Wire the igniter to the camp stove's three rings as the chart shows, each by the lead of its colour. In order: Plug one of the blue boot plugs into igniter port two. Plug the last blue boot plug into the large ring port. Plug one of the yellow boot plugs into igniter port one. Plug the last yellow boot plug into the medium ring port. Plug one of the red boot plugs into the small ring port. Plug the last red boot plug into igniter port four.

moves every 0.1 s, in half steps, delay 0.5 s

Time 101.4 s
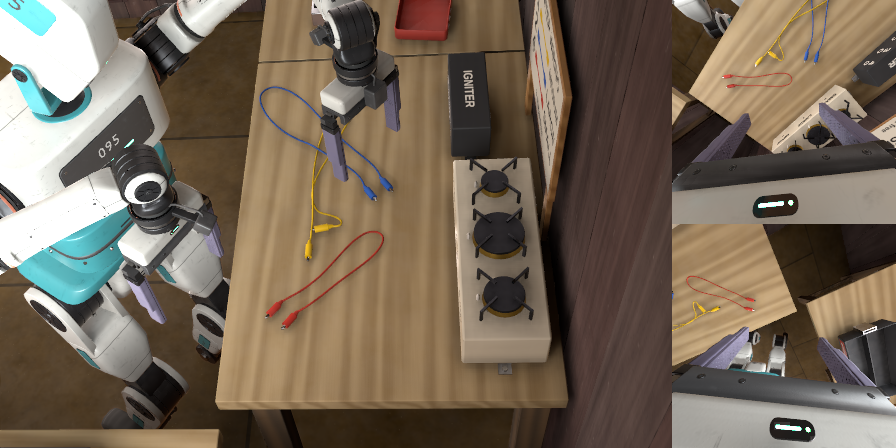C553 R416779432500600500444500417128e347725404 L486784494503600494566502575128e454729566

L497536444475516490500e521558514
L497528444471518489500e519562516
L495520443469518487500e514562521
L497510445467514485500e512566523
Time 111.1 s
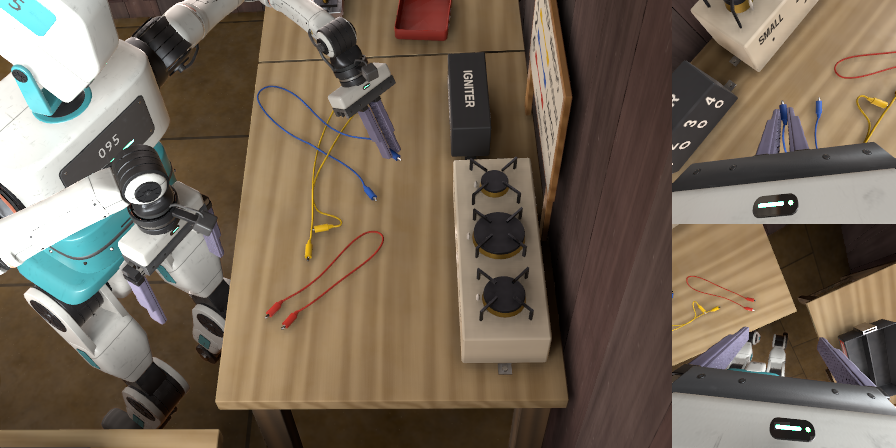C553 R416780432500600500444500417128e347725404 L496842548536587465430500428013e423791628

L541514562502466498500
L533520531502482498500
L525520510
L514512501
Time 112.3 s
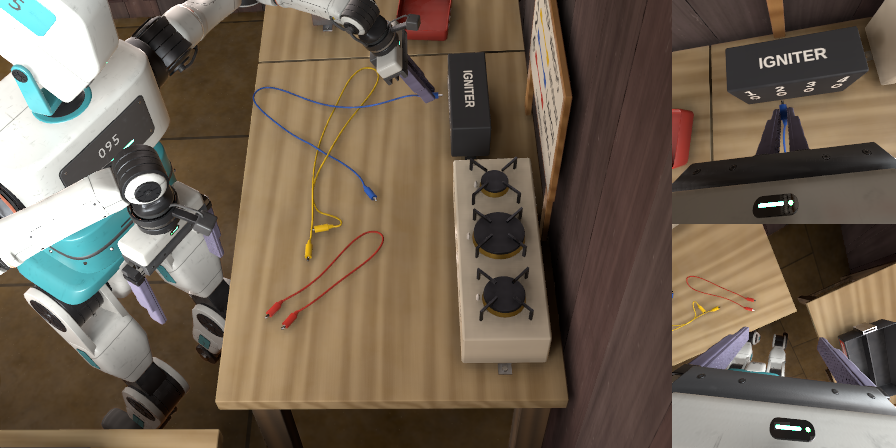C553 R416780432500600500444500417128e347725404 L517845586550587498497500400013e421794628

L516500499
L518500500
L514500499
L514500499e512482499
L514498499
L518498500500500498500
L526496500499500494500
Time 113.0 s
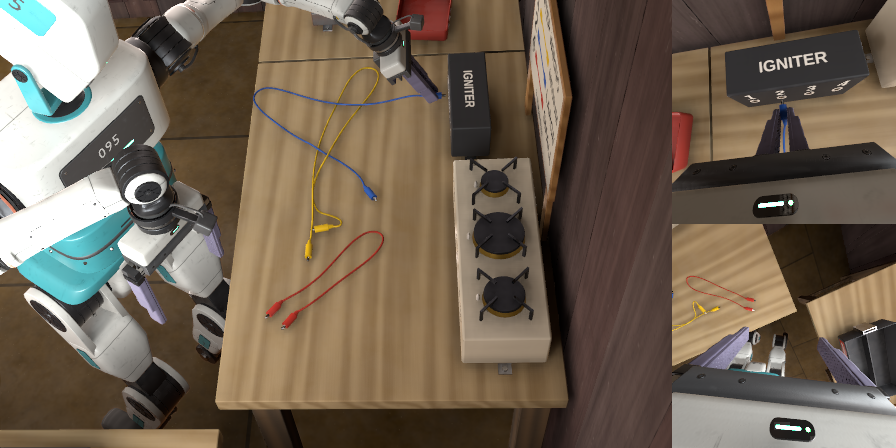C553 R416780432500600500444500417128e347725404 L519845586550587498497500400013e422793628

L532492501499500490500
L536490501499500488500
L534490501
hold
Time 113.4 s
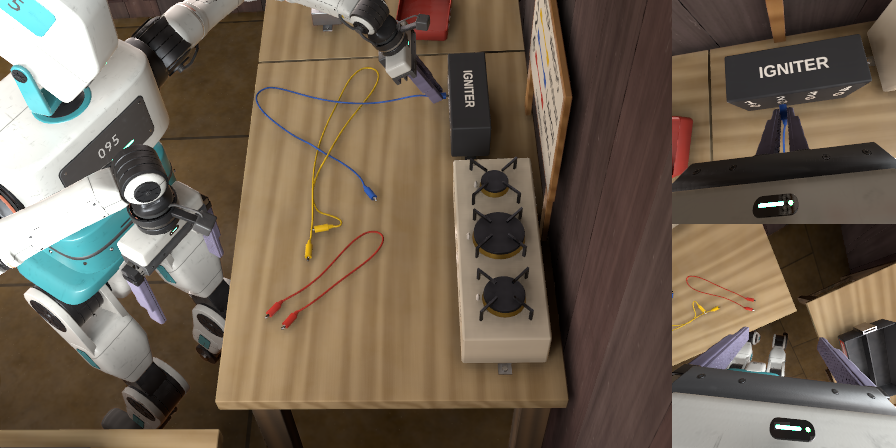C553 R415780432500600500444500417128e347725404 L521845586549587498496500400013e425790627

hold
L518494500501500492500
L506496501500500496500
L498498500500500498500
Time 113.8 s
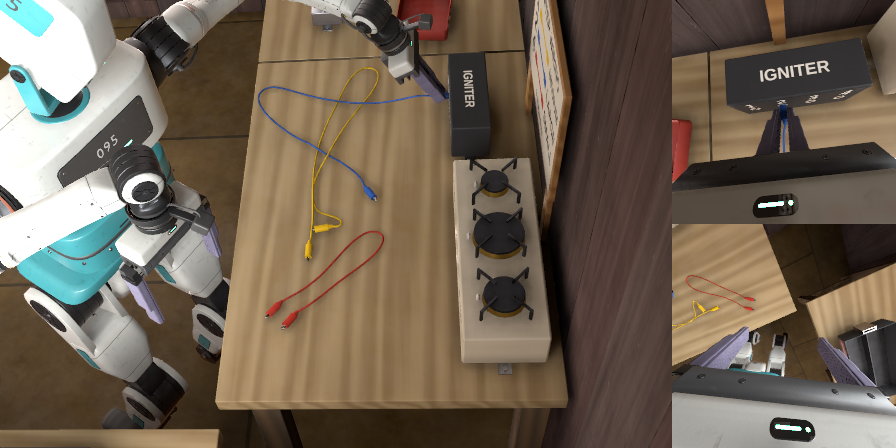C553 R415779432501600500444500417128e347725404 L522845586549587498496499400013e426789627

L494500499
L492500499
hold
hold
L492498499500500502519
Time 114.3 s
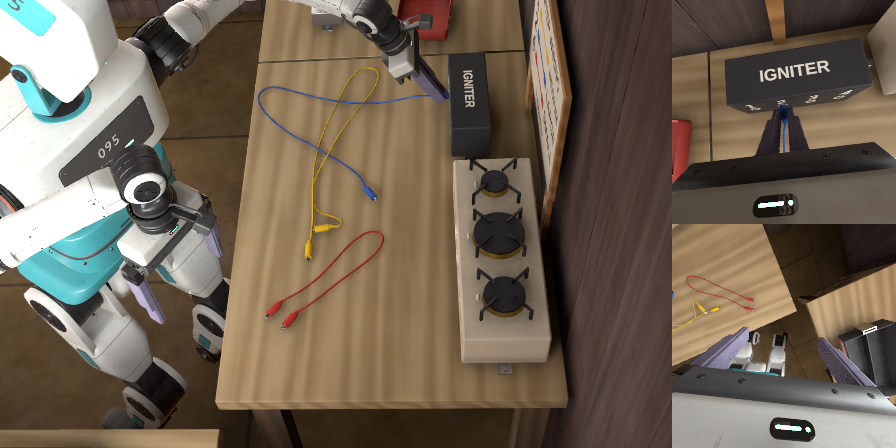C553 R416780432500600500444500417128e347725404 L522845586549587498496500400013e426789627

hold
L492498499
hold
L500502500
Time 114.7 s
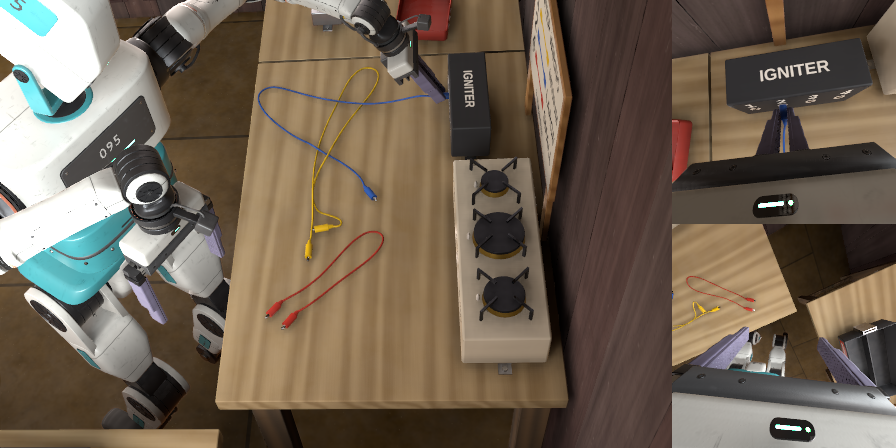C553 R416780432500600500443500417128e347725404 L522845586550586498496500400013e425790627

hold
hold
L490484501
L476464500502500500500
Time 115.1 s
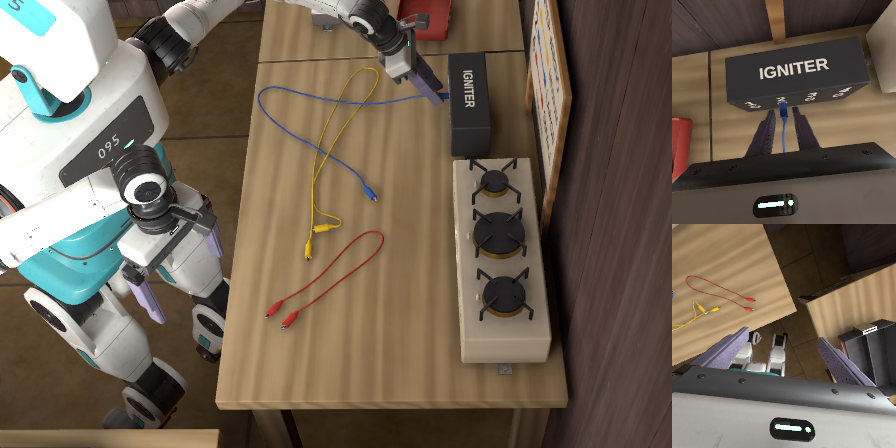C553 R415779432500600500444500417128e347725404 L521845586550587498496500400032e424790627

L461450486502506500500
L451448469500516502500
L447466445500528504500
L449490421502538504500
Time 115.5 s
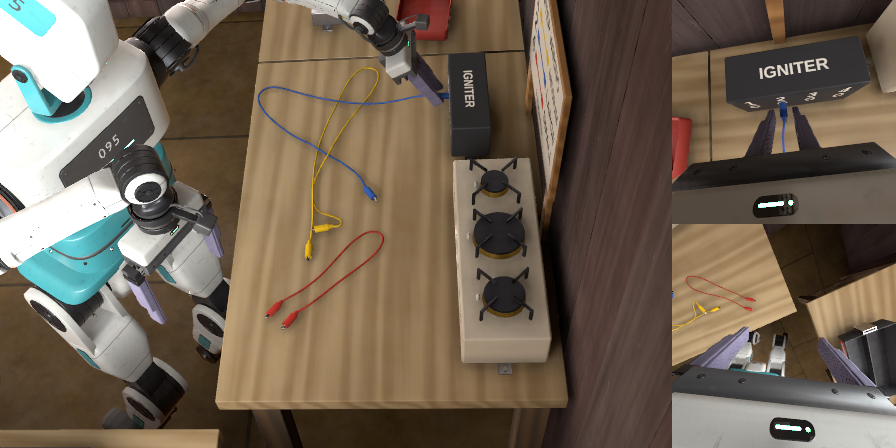C553 R416780432500600500444500417128e347725404 L521845586550587498496500400032e425790627

L450502409502544504500e506488501
L450504407500546504500e512480499
L448506409500546504500
L448506409502546504500
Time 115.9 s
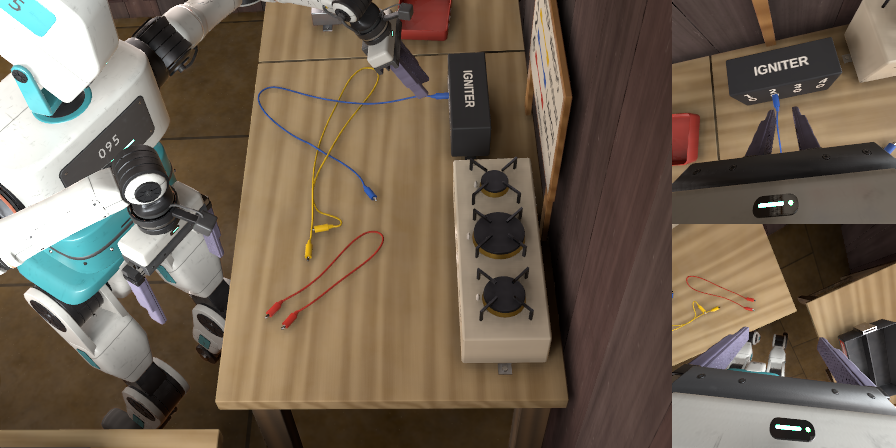C553 R415780432500600500444500417128e347725404 L512834581549587494488500401032e421794628

L450504409502546504500
L450508413502544504500
L451520417502542504500
L456532426502538504500
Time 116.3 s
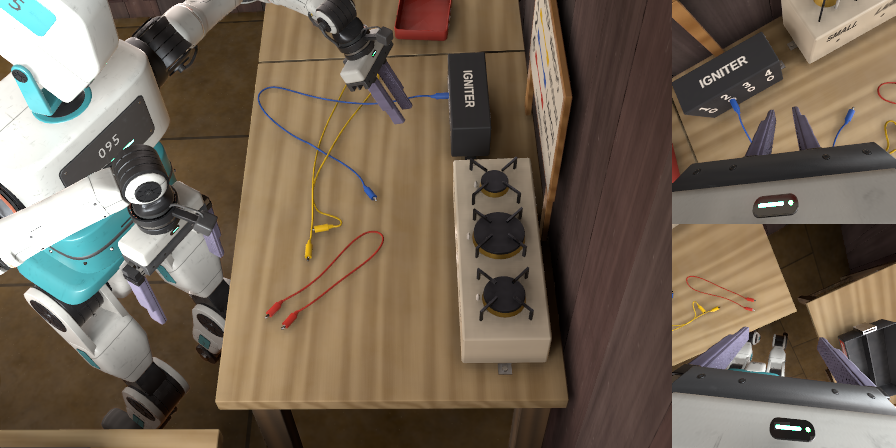C553 R416780432500600500444500417128e347725404 L500834561542588480456501410032e422792628

L467534443500530502500
L477528462500520502500
L487516483
L498506496498502500500
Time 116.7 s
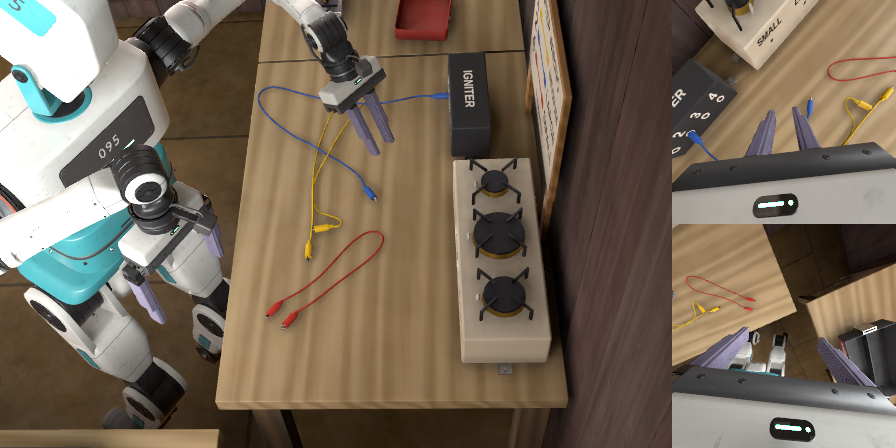C553 R416780432500600500444500417128e347725404 L489836541531590469428501431032e428786626

hold
hold
hold
hold
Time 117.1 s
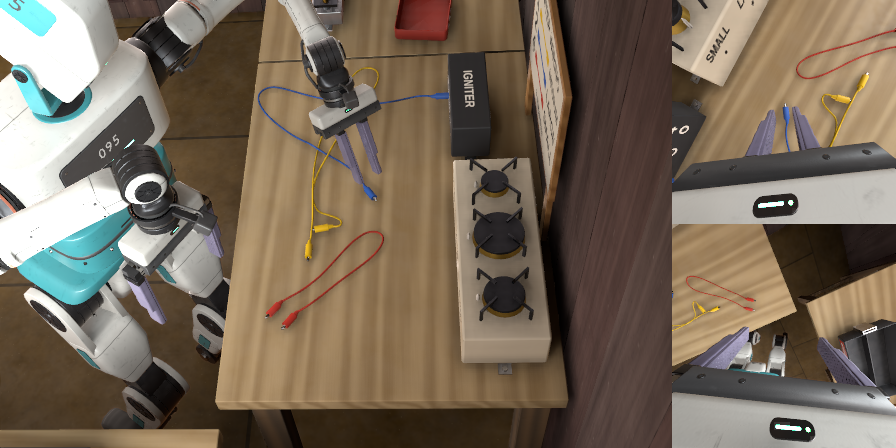C553 R416780432500600500444500417128e347725404 L482843530523591465416501446032e436777622

hold
L500518500
L498536498500502500500
L498544500
L500540500
L500530500
